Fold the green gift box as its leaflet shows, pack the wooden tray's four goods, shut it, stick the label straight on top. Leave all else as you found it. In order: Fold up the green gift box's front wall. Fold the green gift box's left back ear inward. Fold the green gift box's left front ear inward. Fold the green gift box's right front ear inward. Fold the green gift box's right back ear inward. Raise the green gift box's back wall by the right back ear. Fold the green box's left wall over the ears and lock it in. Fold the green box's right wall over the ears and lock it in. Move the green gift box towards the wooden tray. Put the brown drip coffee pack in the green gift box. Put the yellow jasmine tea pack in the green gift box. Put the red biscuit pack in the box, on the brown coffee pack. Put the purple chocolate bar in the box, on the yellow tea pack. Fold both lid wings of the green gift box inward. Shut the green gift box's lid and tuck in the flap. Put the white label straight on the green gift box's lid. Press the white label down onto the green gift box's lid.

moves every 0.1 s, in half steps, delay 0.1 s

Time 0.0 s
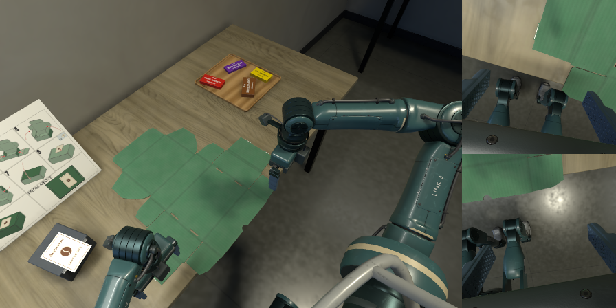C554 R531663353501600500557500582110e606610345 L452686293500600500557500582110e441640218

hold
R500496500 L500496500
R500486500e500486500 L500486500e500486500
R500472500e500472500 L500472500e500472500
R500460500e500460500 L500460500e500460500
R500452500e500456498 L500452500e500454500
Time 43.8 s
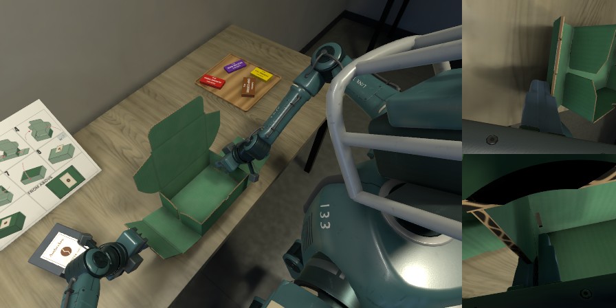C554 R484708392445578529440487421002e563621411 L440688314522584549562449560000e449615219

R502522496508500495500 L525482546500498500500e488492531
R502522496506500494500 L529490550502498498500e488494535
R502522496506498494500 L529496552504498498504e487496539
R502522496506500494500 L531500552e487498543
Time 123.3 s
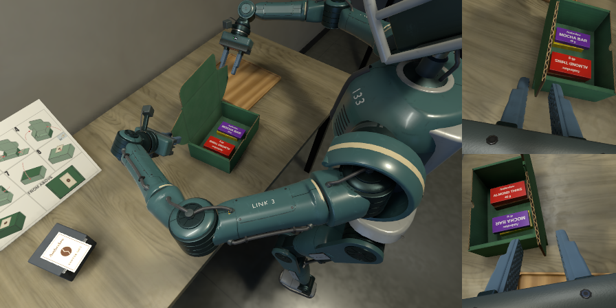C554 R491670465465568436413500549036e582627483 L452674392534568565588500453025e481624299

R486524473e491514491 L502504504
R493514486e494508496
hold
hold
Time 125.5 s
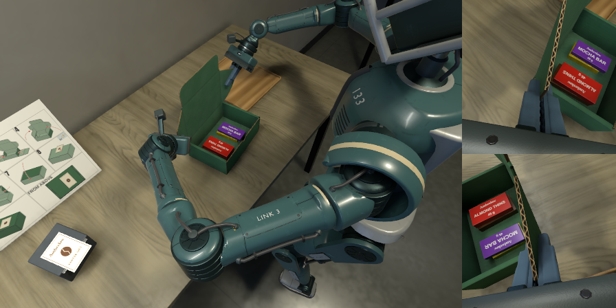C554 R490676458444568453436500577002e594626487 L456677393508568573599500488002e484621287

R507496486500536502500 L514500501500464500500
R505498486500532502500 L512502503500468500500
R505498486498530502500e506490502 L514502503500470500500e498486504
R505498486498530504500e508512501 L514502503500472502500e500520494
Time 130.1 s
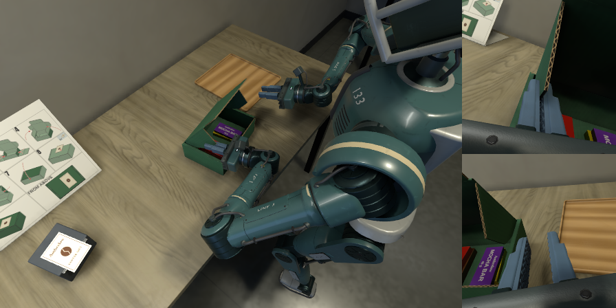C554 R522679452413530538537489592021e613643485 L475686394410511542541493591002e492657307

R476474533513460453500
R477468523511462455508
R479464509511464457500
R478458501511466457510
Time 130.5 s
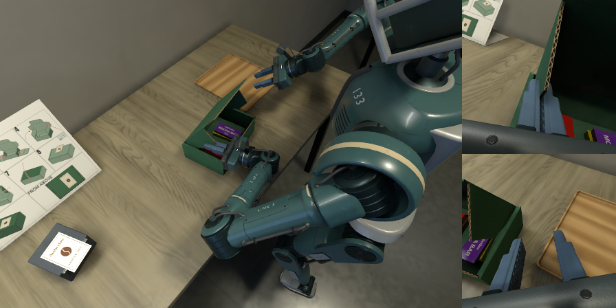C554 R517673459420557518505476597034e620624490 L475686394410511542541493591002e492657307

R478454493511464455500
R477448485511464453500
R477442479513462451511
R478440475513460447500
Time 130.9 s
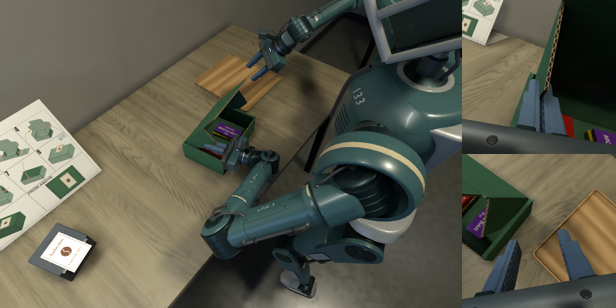C554 R512662457439579504472473592049e612611490 L475686394410511542541493591002e492657307

R476440470511460447511
R472444466511462451500
R467454458509466456506
R461466447508470462500
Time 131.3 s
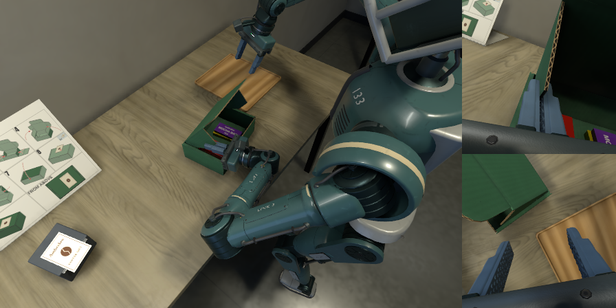C554 R506649450471596498439483577068e591597485 L475686394410511542541493591002e492657307

R456482433506476470500
R449496421505482478500e400484432
R443508414503488484500e405490424
R442514410503490488500
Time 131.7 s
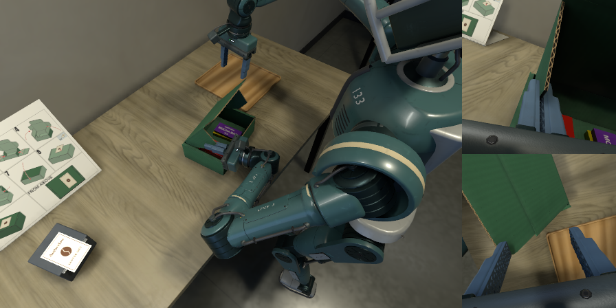C554 R496646435491600498425494565070e569592472 L475686394410511542541493591002e492657307

R447518412503490490500
R457520419503492490500
R474526438502494494500
R495534458500496498500
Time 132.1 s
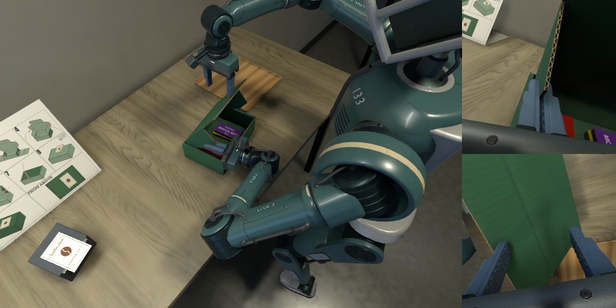C554 R486649418499600500420500560070e552594456 L475686394410511542541493591002e492657307

R512538475e496508498
R521542479
R521544481
R519546483
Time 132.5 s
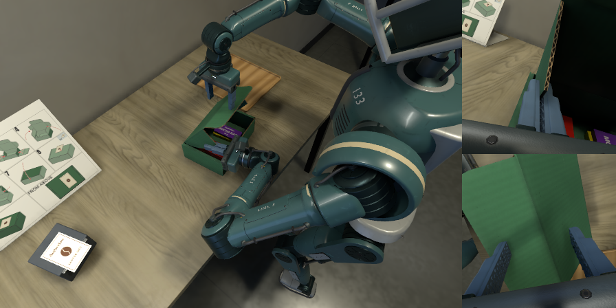C554 R488656412500600500419500559070e550596453 L475687394410510541541493591002e492657307

R513546489500500504504
R506548494504500506500
R500546502505500508500
R492542507505502508500
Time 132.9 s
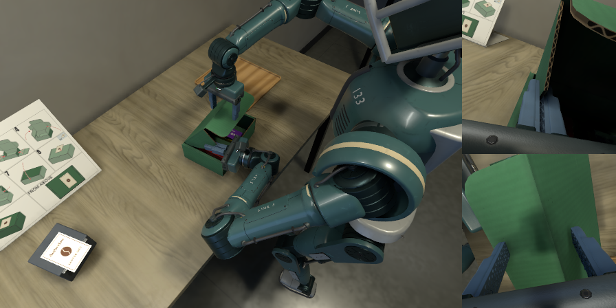C554 R490665411498600502419497559073e550599454 L475687394410510542541493591002e492657307

R489536509502502504491
R491528509498500498500
R493522510494500494490
R493526510493500490500
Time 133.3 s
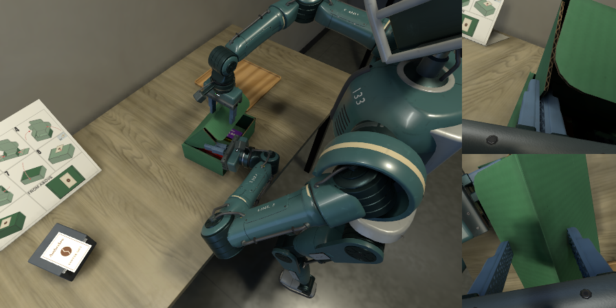C554 R487670412496600503420495559061e549602454 L475687394410511542541493591002e492657307

R498526506
hold
R506514500498502496497
R506514500498502496496
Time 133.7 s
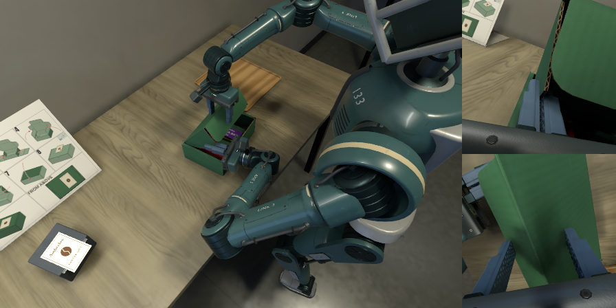C554 R486672413499600500419499559058e548605453 L475687394410511542541493591002e492657307

hold
L500496502500500500513
hold
L500502500
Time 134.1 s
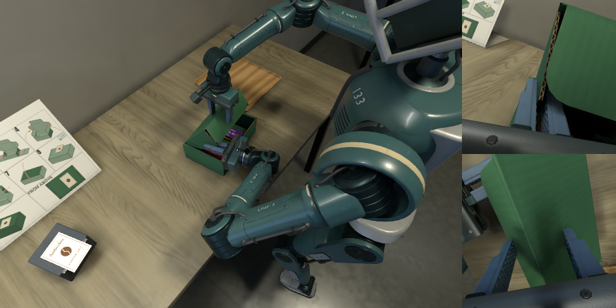C554 R487673413500600500420500559056e548605453 L475686394410510542541493591012e492657307

hold
R498500500500500500503 L500500500500500500500
hold
hold
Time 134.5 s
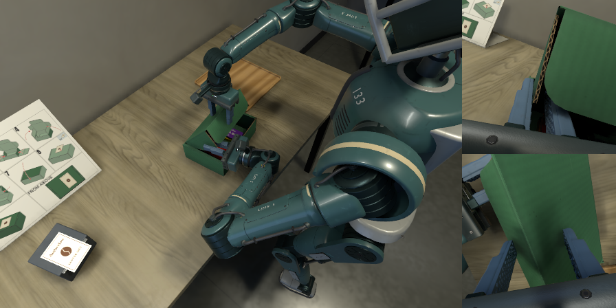C554 R487673413500600501419500559056e548605452 L475686394410510542541493591016e492657307

hold
R500502502500500500503
hold
R498506504498502502500 L500504500
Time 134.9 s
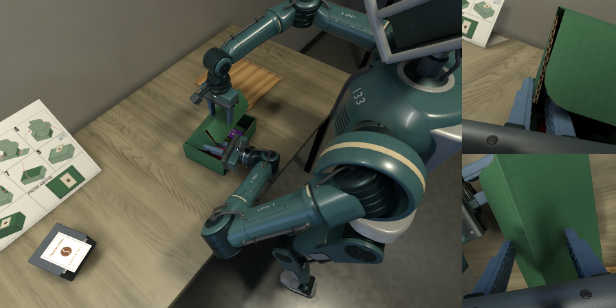C554 R487673413501600501419500559059e547605452 L475686394410510542541493591016e492657307

R498508506 L500506500498500500507
R497508508 L512502495
R500506506500502500503 L529498486
R500504506 L552492475
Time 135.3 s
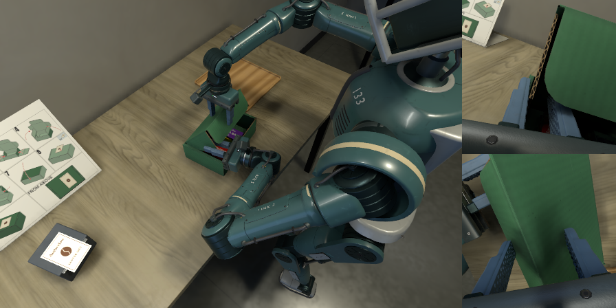C554 R487674413501600499419501559059e548606453 L477686393410510542541494591023e492657307

L570490466e512516495
L557488452e514514471
R498502504502500502495 L524490435e514504437
R498508496505496508500 L483490417500502500500e506472402
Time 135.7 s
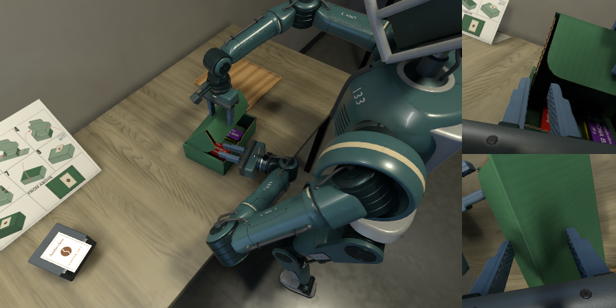C554 R487674413501600499420501560062e548606453 L488684385410511542541494591023e494660303

R495516482511490517491 L460488407500510500508e498434380
R498522474515486523500 L446484404500522500500e503398358
R502524474514488525500 L442480406500536500500e528372343
R507526480514492525500 L455492427500534500500e540394376
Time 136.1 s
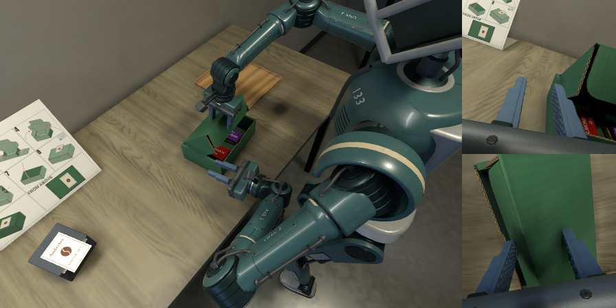C554 R486677410489599507417486553054e547605452 L480681366415511552551494586031e495648279

R513528485514496525490 L473518456500520500500e528448440
R515532489514498527490 L487526483500508500500
R515532491514500525500 L498516498
R515528491511500521500
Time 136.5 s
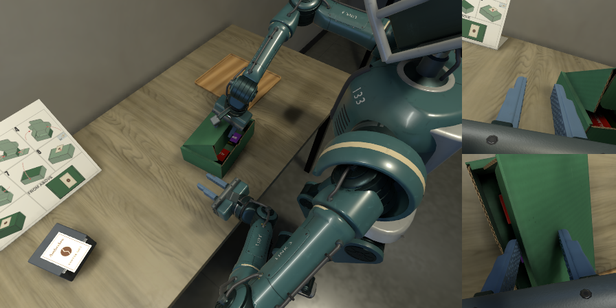C554 R488682407470594518420465549045e547603451 L475683358423511563562493578031e501634263

R508518495
R504508498
hold
R500502500500500500500
R502506498502500502500
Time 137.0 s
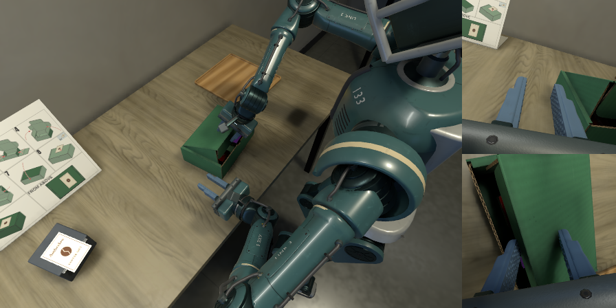C554 R490685406463590522423457547045e546604450 L475684358423511562562494578031e501635263

R506514494504500504500
R510518493
R513516491500498498509
R512514493498500496500
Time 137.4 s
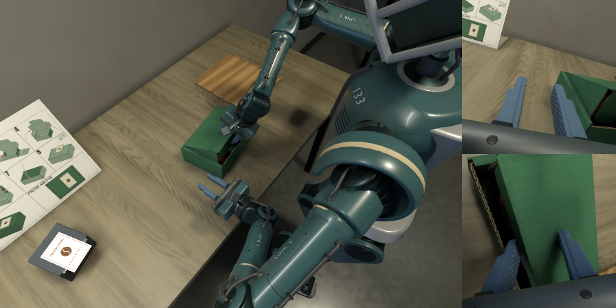C554 R491687405461589524424454546046e546605449 L475684358423511562562494578031e501635263

R510512495498500498517
R510510495 L500500500
R510510495500500500506
R514518493
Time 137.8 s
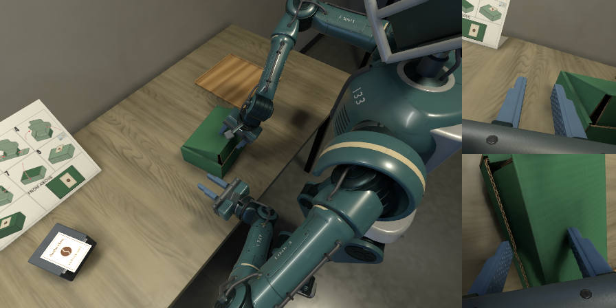C554 R493689404461589523424455546065e545606449 L475684358423511562562494578031e501635263

R514526493502500500500 L500500500
R512532493502500502500
R510534493
R508536495
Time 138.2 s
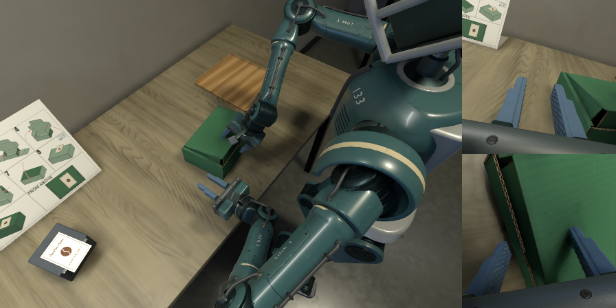C554 R495694403460588525424453546070e544609447 L475683358423511562562494578031e501635263

R506532496e495516490
R504522498
R502506498
R506474498
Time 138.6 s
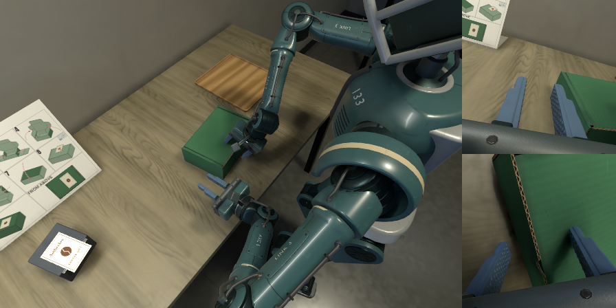C554 R497700402460588525425453545070e543612446 L475684358423511562562494578031e501635263

R510442499498500498492
R507430518492500497500
R503440540486498495480
R500454570479496491500
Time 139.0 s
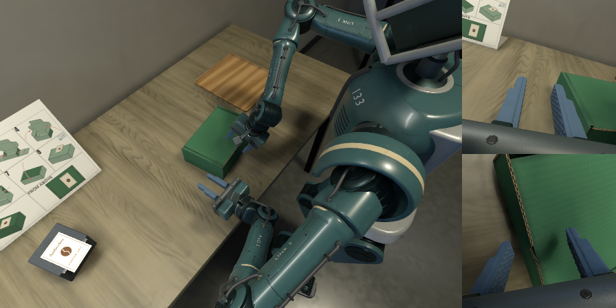C554 R498691402461589523424455546062e546606450 L475683358423511562562493578031e501635263

R496466592471496488478e580478597
R493474606467496488500e592494598
R491476612467494486478
R491478610467494486500
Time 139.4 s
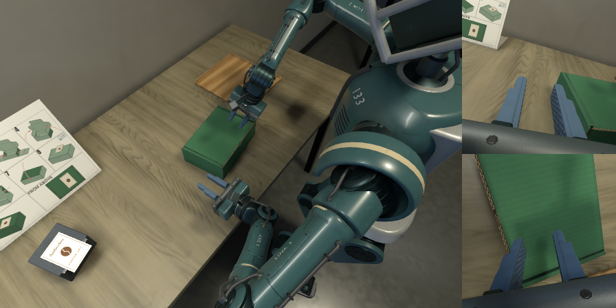C554 R498683420467594503420470552031e561602469 L475683358423511562562494578031e501635263

R491478610467494486477
R493478612467494486500
R495480606467494486500
R498486568478494493500
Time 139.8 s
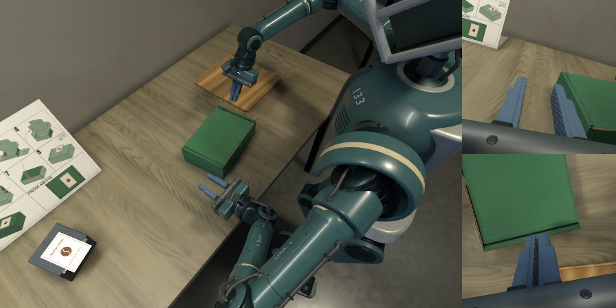C554 R497678443477595478416492553000e576608481 L475683358423511562562494578031e501635263

R498496524492496497500
hold
hold
hold
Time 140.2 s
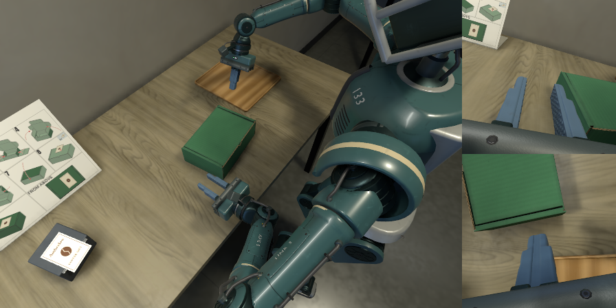C554 R496676452481593468414500551000e579611482 L475683358423511562562494578031e501635263

hold
hold
R500498498
hold
R500500500
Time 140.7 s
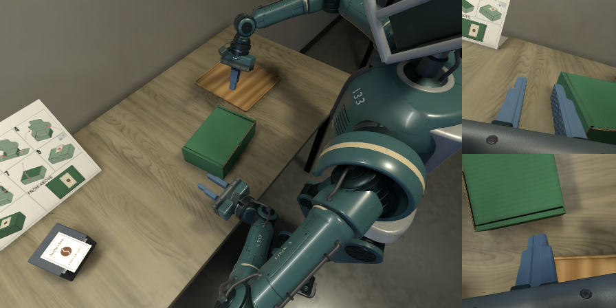C554 R496676451481593468414500551000e579611482 L475683358423511562562494578031e501635263

hold
hold
R519494541
R537486585e547494521
R547482609500502500500e559494524
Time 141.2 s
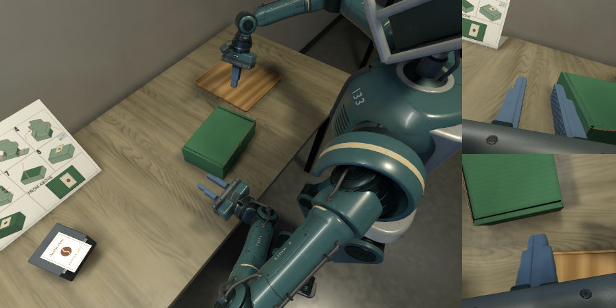C554 R499675457481593468414500551000e580611483 L475684358423511562562493578031e501635263

R547482607e551496519
R547484605500500498500e545500515
R542484597e533498510
R528490562
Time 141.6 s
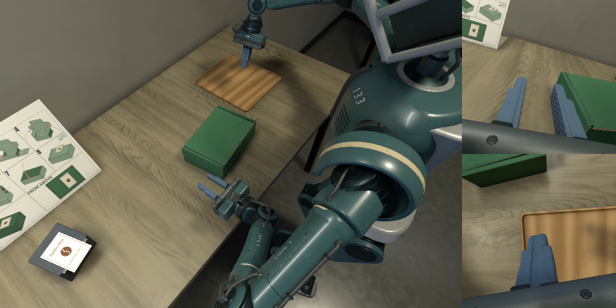C554 R509672479481593468414500552000e592610487 L475684358423511562562494578031e501635263

R511496523
hold
L500500500
hold
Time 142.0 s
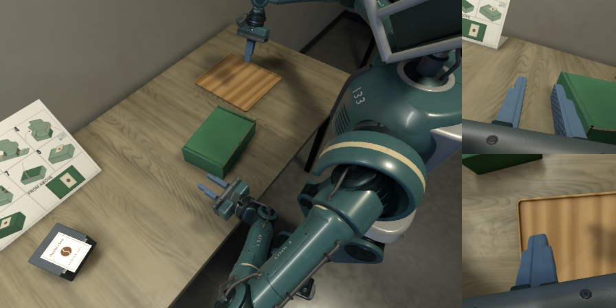C554 R512671484481593467414500552000e594610488 L475684358423511562562494578031e501635263

R500500500 B500505495
B499513488
B499521480
B499527475
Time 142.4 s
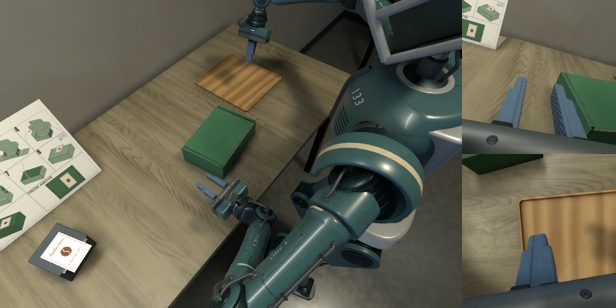C554 R513671483480593468416500553000e595610486 L474683358424511564564494577031e498635263

B499529473
B499527476
B500521481
B500512488
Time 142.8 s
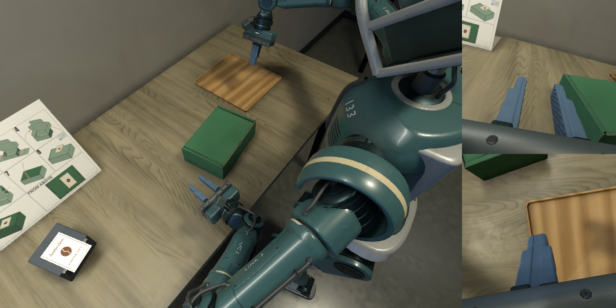C554 R517670478478593470420500560000e599610476 L468683356429511569569493572031e486635260

hold
hold
hold
hold
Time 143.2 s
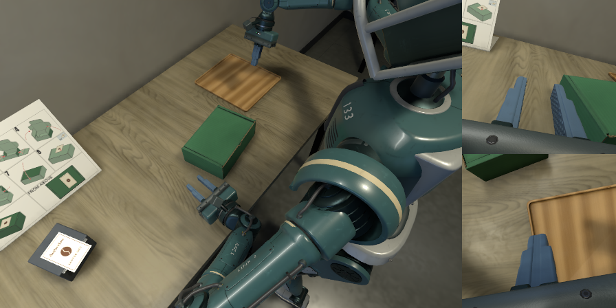C554 R518671478477593470421500561000e600610473 L468683357430511570570494571031e483635260

hold
hold
L468502472481502511500
L435506444461506522500
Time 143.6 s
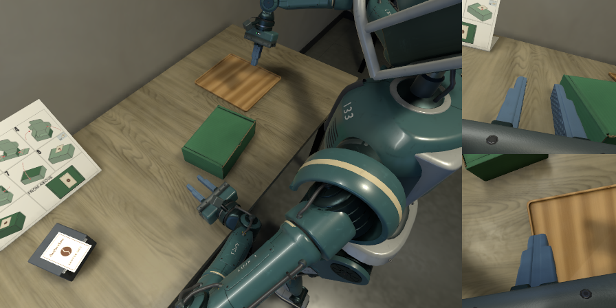C554 R518671478477593470420500561000e600610473 L467684357430511571571495571031e483635260

L418506427452508527500
L420508427452508527500
L422508429452506527500
L420506429452506527500
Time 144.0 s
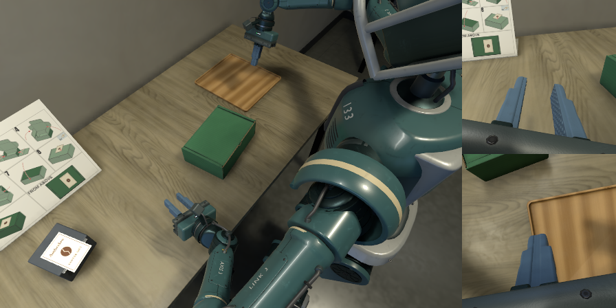C554 R518671478477593470420500561000e600610473 L451685342431521569571532562031e489624249

L420506429454506527500
L420508429454506529500
L422508431454506529500
L420508429454506531500
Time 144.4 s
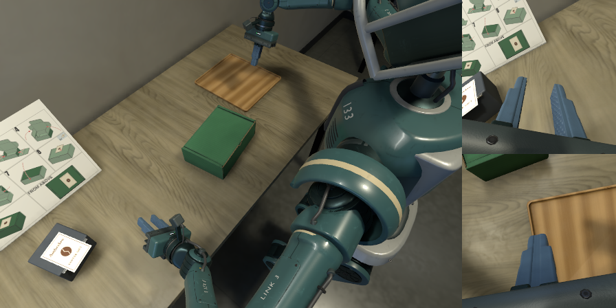C554 R518671478477593470420500561000e600610473 L434687327428529564564564543031e495618243

L422506429456506531500
L422508429456506531500
L422506431456506531500
L422508431458506531500
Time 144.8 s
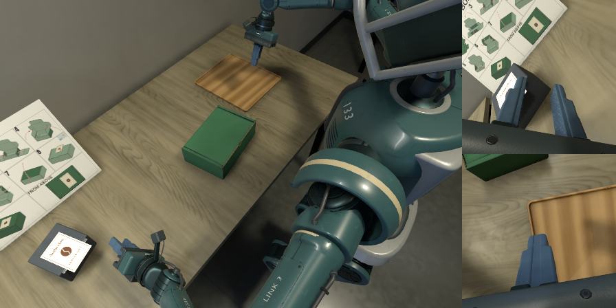C554 R518671478477593470420500561000e600610473 L417688313425532557548587515031e496617242

L430506437462506530500
L443506448468506524500
L466502470481502515500
hold
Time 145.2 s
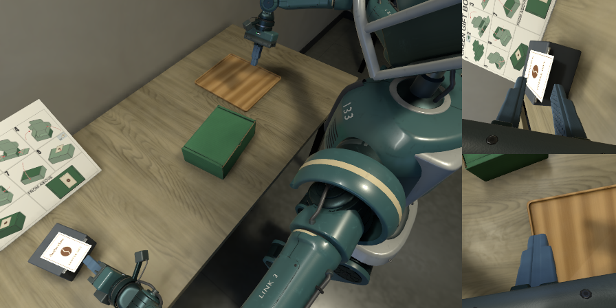C554 R518671478477593470420500561000e600610473 L404690300421531553530595490031e494618244

hold
hold
hold
L482512505504500506500
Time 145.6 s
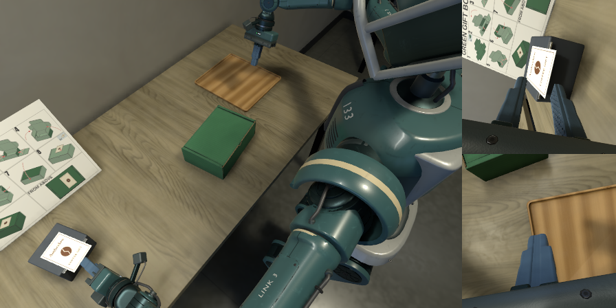C554 R518671478477593470420500561000e600610473 L403689300420530552529595489031e493619245

L465524512505500512500
L459528517505502512500
L461522516503502510500
L463514512502500506500
